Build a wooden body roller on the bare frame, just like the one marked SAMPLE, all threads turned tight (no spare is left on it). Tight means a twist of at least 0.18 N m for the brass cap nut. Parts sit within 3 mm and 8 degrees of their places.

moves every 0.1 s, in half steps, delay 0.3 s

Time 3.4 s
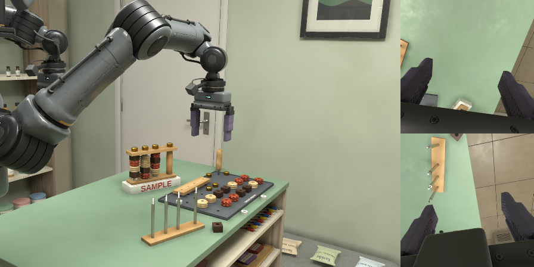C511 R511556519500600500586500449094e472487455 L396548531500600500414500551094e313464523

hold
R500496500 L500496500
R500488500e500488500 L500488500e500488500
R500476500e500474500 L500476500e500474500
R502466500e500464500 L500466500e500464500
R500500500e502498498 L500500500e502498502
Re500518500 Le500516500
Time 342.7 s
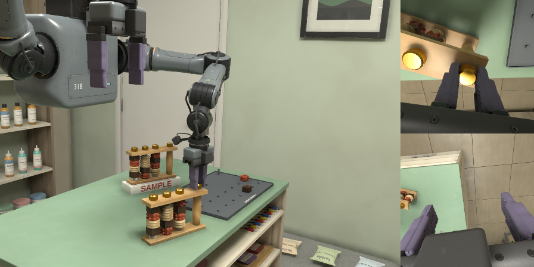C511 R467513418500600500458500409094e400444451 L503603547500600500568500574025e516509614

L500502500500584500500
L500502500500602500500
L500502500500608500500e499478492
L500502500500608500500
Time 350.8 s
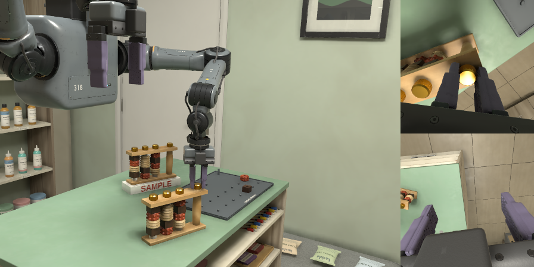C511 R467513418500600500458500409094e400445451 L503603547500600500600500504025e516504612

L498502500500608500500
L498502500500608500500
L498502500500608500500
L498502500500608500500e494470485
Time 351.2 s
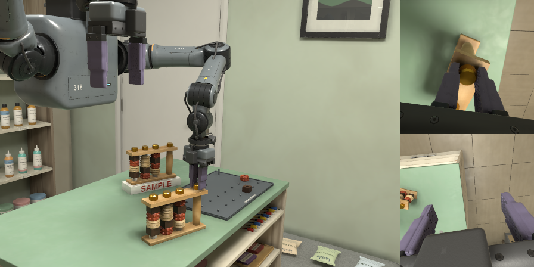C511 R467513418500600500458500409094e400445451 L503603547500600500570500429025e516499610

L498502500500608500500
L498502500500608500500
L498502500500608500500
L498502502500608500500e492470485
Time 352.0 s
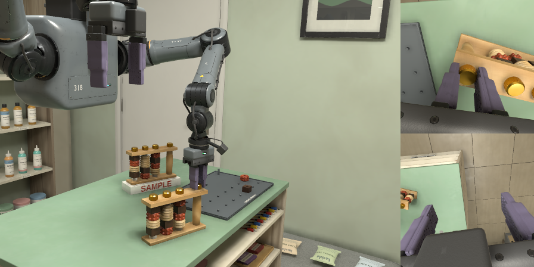C511 R467512418500600500458500409094e400445451 L503604547500600500423500436025e513488604

L500500500502608500500e500502498
L500500500500608500500
L500500500500608502500e502508502
L500500500500608500500
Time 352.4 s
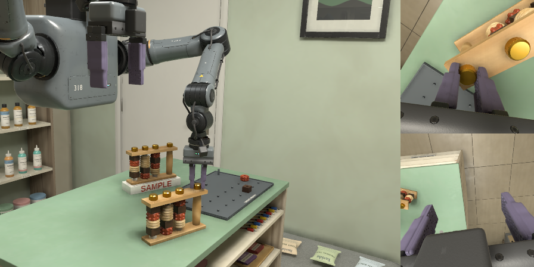C511 R467513418500600500458500409094e400445451 L503604547500600500401500514025e513487604

L500500500500608500500
L500500500500608500500
L500500500500600500500
L500500500500562500500
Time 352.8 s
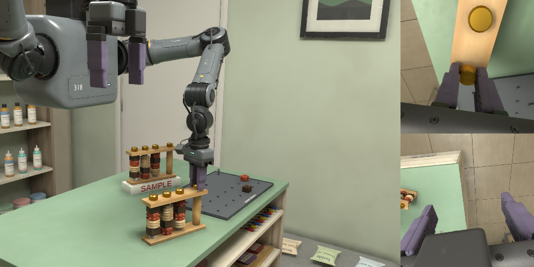C511 R467513418500600500458500409094e400445451 L503604547500600500444500583025e513487604

hold
hold
hold
L500500500500500500510
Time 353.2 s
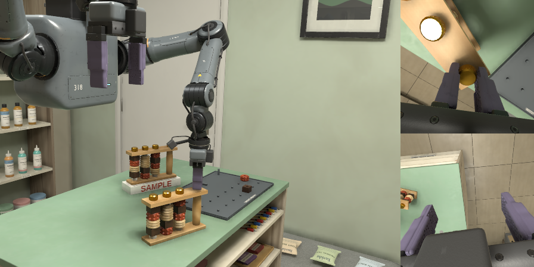C511 R467513418500600500458500409094e400445451 L503604547500600500509500600025e512483601

L500500500500500500508
hold
hold
L500500500500476500500
L500500500500436500500
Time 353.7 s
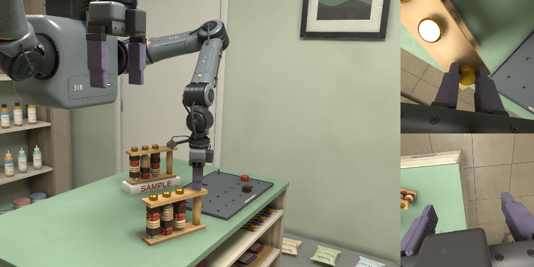C511 R467513418500600500458500409094e400445451 L503604547500600500510500600031e512483601

L500500500500408500500
L500500500500398500500
L500500500500398500500
L500500500500398500500
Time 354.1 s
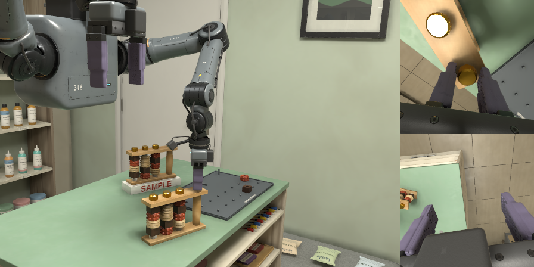C511 R467513418500600500458500409094e400445451 L503604547500600500486500599033e512485602

L500500500500398500500e504520511
L500502500500400500500
L500500500500400500500
L500500500500398500500
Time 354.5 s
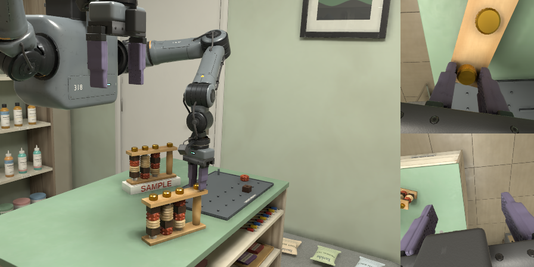C511 R467513418500600500458500409094e400445451 L503604547500600500427500568033e514491606

L502500500500398500500
L500500500500398500500e503520508
L500500500502398500500
L500500500500398500500
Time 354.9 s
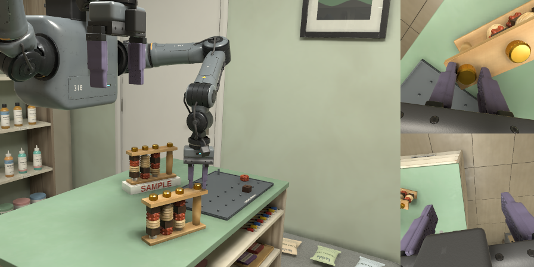C511 R467513418500600500458500409094e400445451 L503604547500600500400500497033e516496609

L500502502500398500500
Re500502500 L500500500500398500500e501518504
L500500498500400500500
L500500500500398500500
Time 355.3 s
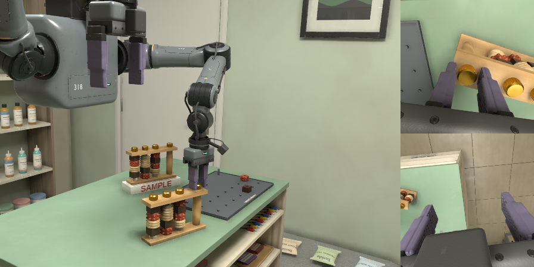C511 R467513418500600500458500409094e400445451 L503604547500600500439499420033e516501611

L500502502502398500500e500520500
Re500500502 L500500500502398500500e499496494
L500500498500398500500
L500500500500398500500e500498498
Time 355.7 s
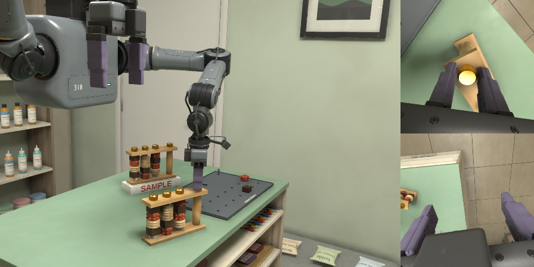C511 R467513418500600500458500409094e400445451 L503604547500600499513499401033e516506613

L500500502500398500500e500490498
L500498498500398498500
L500502500500398500500e500508498
L500500500500398500500e500494498
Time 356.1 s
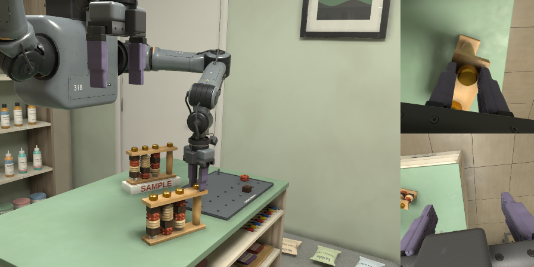C511 R467513418500600500458500409094e400445451 L503604547500600500573500432033e516506613

L502498500500398500500
L498500500500400500500e500516502
L498502500500422500500
L500500500500464500500
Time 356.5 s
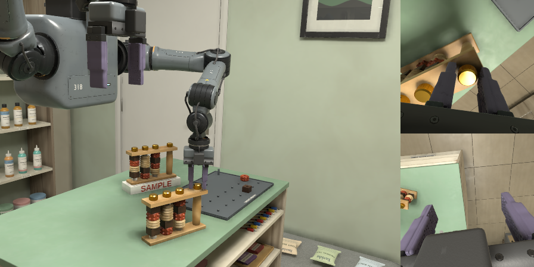C511 R467513418500600500458500409094e400445451 L503604547500600500599500514033e516506612

hold
L500500500500500500500
L500500500500500500467
hold
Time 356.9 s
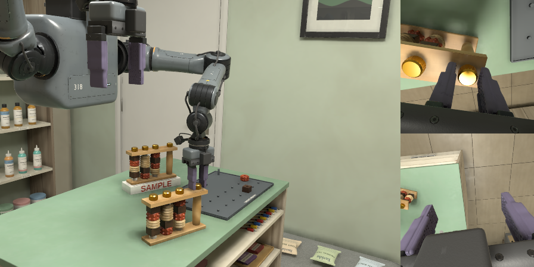C511 R467513418500600500458500409094e400445451 L503604547500600500577500563033e516508613

hold
hold
hold
hold
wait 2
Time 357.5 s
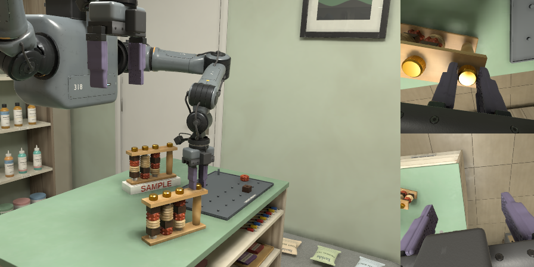C511 R467513418500600500458500409094e400445451 L503604547500600500577500564029e516508613

L500500500500508500500
L500502500500524500500
L500502500500552500500e500488498
L500502500500582500500
L500502500500600500500e499478492
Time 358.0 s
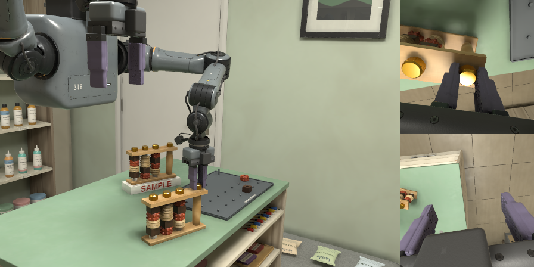C511 R467513418500600500458500409094e400445451 L503604547500600500580500560025e516508613

L500502498500606500500
L500502500500608500500
L500502500500608500500e499476492
L500502500500606500500
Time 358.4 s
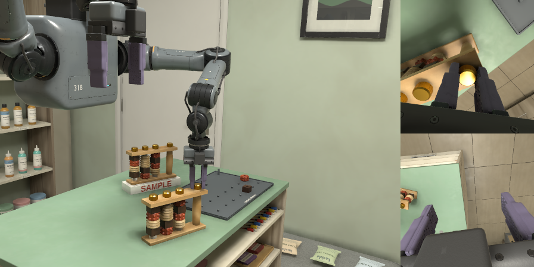C511 R467512418500600500458500409094e400445451 L503604547500600500600500499025e516505612

L498502500500606500500
L498502500500606500500e496474487
L498500500500608500500
L498500500500608500500
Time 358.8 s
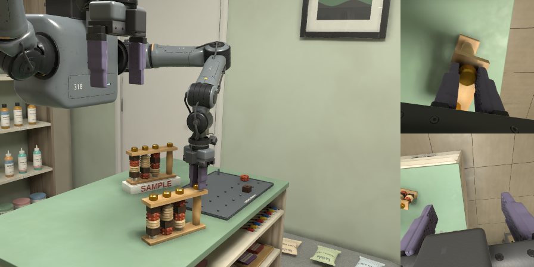C511 R467513418500600500458500409094e400444451 L503604547500600500567500426025e516500611

L498500500500608500500e494476483
L498500500500606500500
L498500500500606500500e492472483
L498500500500608500500
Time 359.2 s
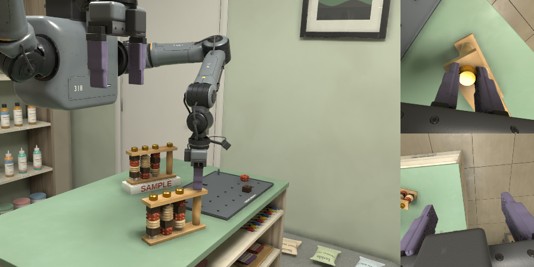C511 R467513418500600500458500409094e400445451 L503604547500600500491500400025e515494608

L500500500500608500500e497490493
L500500500500606500500
L500500500500606500500e499494496
L500500502500606500500e500500500
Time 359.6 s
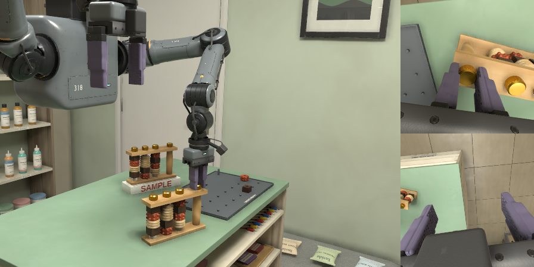C511 R467513418500600500458500409094e400445451 L503604547500600500421500439025e514488604

L500500502500606500500e500502500
L500500500500608500500e500502500
L500500500500608500500e500502500
L500500500500606500500e500502500
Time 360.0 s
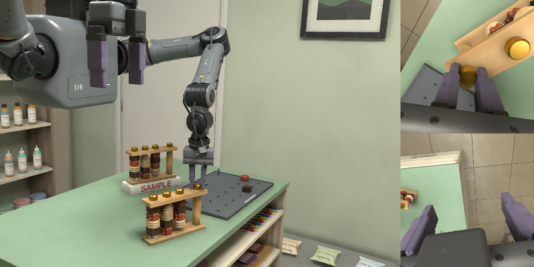C511 R467513418500600500458500409094e400445451 L503604547500600500401500516025e513488604

L502500500500606500500
L502500500500608500500
L502500500500606500500
L502500500500582500500
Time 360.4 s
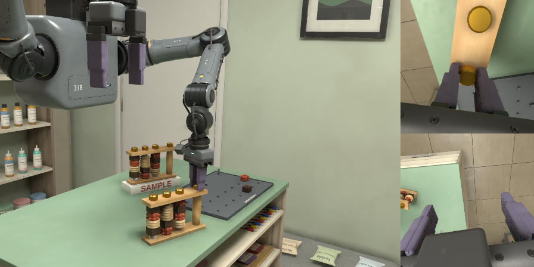C511 R467513418500600500458500409094e400445451 L503604547500600500437500577025e513488604

L502500500500538498500
L502500500500510498500
hold
hold
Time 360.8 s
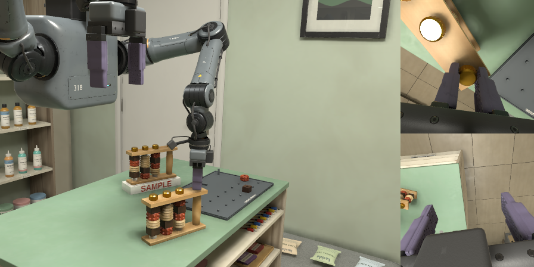C511 R467513418500600500458500409094e400445451 L503604547500600500509500600025e512483601

L502500500500500500510
L502500500500500500508
hold
hold
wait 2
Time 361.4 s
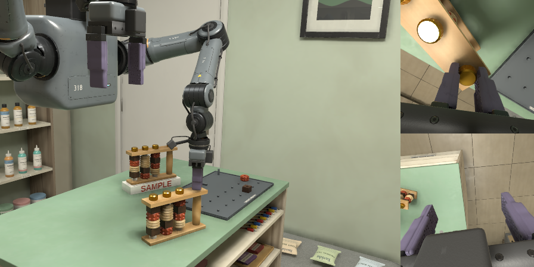C511 R467513418500600500458500409094e400445451 L503604547500600500511500599026e512483601

L498500500500476500500
L498500500500434500500
L500500500500406500500
L502500500500398500500
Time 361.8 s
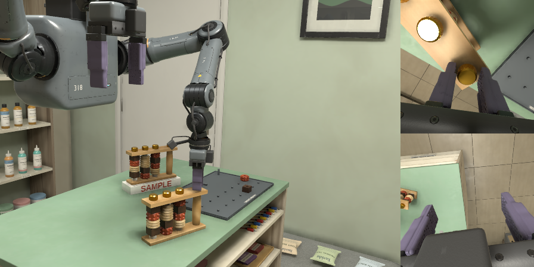C511 R467513418500600500458500409094e400445451 L503604547500600500511500599033e512483601

L500500500500400500500e506524511
L500500500500400500500
L500500500500398500500
L500500500500398500500
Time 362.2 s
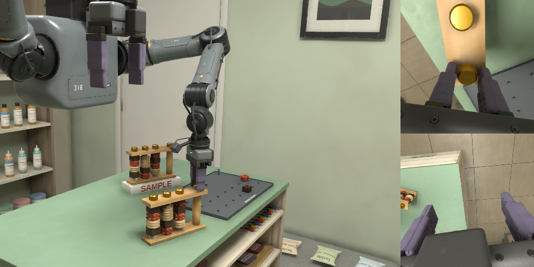C511 R467513418500600500458500409094e400445451 L503604547500600500450500587033e514488604

L500500498500398500500
L500500498500398500500e503518508
L500500500500398500500
L500500500500398498500
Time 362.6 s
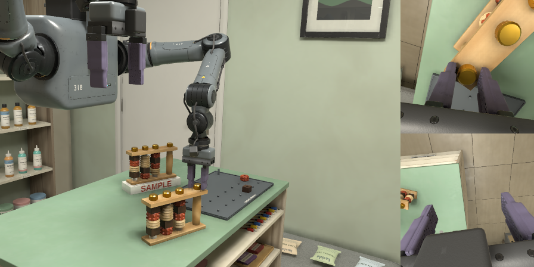C511 R467513418500600500458500409094e400445451 L503604547500600500404500527033e515494608

L500500500500398500500
L500500500500400500500
L500500502502400500500e503516507
L498500500500398500500
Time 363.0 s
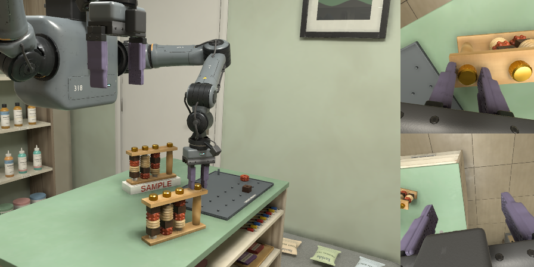C511 R467513418500600500458500409094e400445451 L503604547500600500413500450033e516499610

L500502498500398500500
L500502500500398500500
L500500500500398500500e502514502
L500500500500398500500e501494496
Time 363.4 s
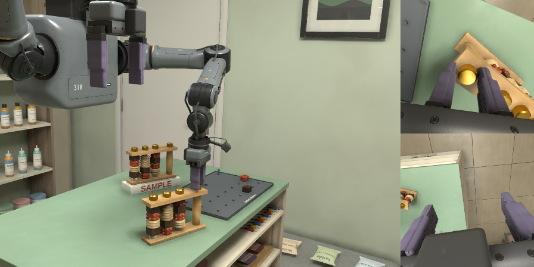C511 R467512418500600500458500409094e400445451 L503604547500600500474500404033e516503612

L500498500500398500500
L500498500500398500500e500508498
Re500502498 L498504502502398500500e499494494
L500500500500400500500
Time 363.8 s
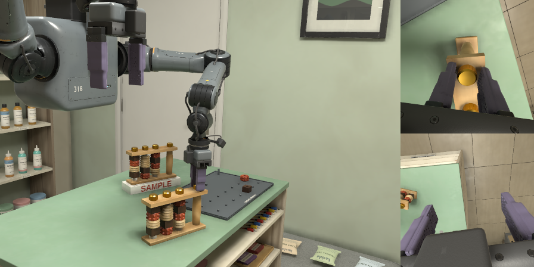C511 R467513418500600500458500409094e400445452 L503604547500600500550500413033e516506613

L502498498500398500500e500500498
L500500502500398500500e501492496
L500500498500398500500
L500502502500398500500e500518502
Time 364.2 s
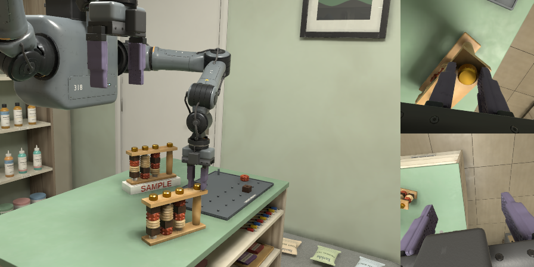C511 R467512418500600500458500409094e400445451 L503604547500600500596500473033e516506613

L500500500500422500500
L500500500500464500500
L500500500
hold
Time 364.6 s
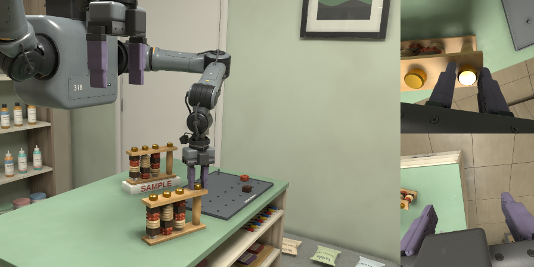C511 R467513418500600500458500409094e400445451 L503604547500600500587500550033e516508613

L500500500500500500467
L500500500
hold
hold
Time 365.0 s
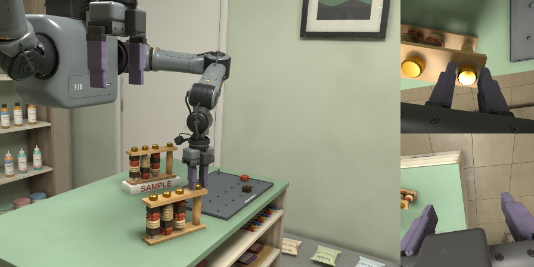C511 R467513418500600500458500409094e400445451 L503604547500600500578500563033e516508613

hold
hold
L500502500500510500500
L500504500500524500500
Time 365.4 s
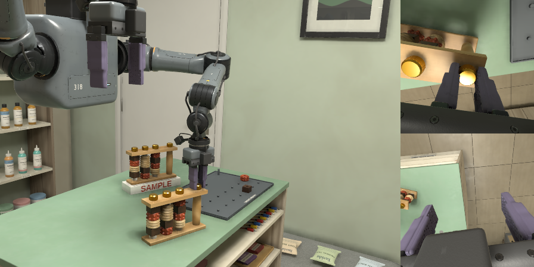C511 R467513418500600500458500409094e400445451 L503604547500600500578500563025e516509613

L500506500500550500500
L500506500500580500500e501484492
Re501502504 L500506500500598500500
L500506500500604500500
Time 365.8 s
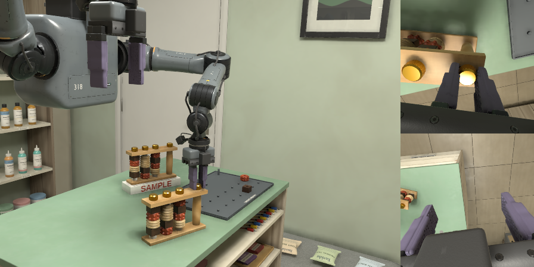C511 R467513418500600500458500409094e400445451 L503604547500600500585500552025e516508613

L500504500500604500500
L500504500500604500500
L500504500500604500500e499478492
L500504500500604500500
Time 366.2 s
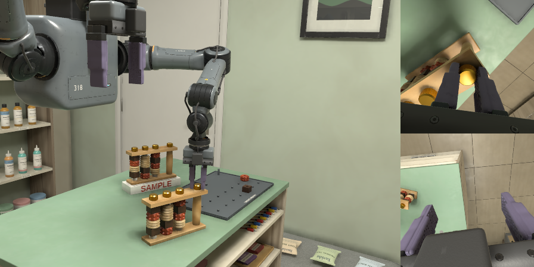C511 R467512418500600500458500409094e400445451 L503604547500600500598500481025e516504612

L500504500500604500500e496476485
L500504500500604500500
L500504500500604500500
L500504500500604500500e496476487
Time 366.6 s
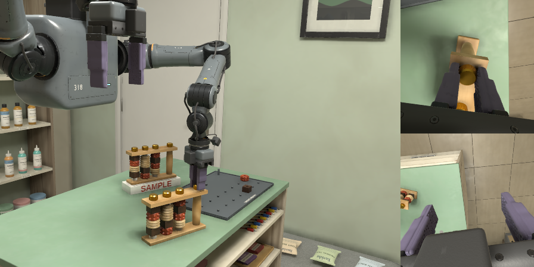C511 R467513418500600500458500409094e400445451 L503604547500600500563500422025e516499610

L500504500500604500500
L500504500500602500500
L500504500500604500500e492474483
L500504500500604500500
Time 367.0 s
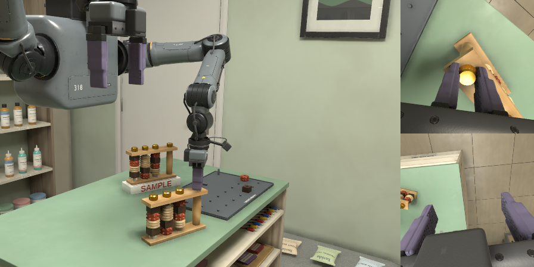C511 R467513418500600500458500409094e400445451 L503604547500600500479500402025e515494607

L500504500500604500500e499496496
L500504500500604500500
L500504500500604500500e502502502
L500504500500604500500
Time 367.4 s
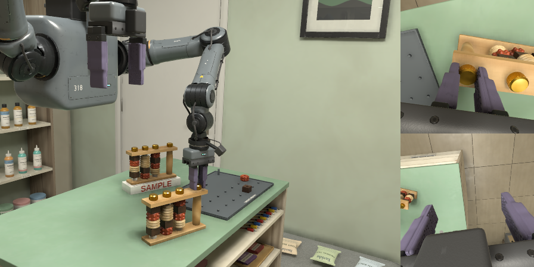C511 R467513418500600500458500409094e400445451 L503604547500600500416500446025e513488604

L500504502500580500500e500500500
L500502502500540500500
hold
hold
